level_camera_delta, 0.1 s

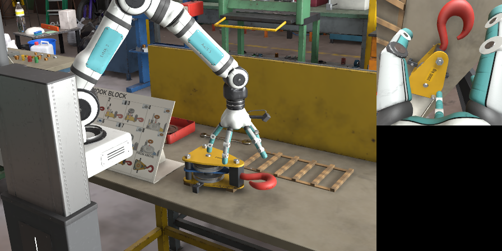R 131 687 1569, 0 100 0, -90 0 -43, 158, tips 0 -88 147, 112 -36 130, 52 72 147, -52 72 147, -111 -36 130. Base. Camera 833, -1 35 94, 100 4 0

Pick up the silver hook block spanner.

R500496517500483500485t500512500i501500499m494492500r506492500l499500499 B500500500
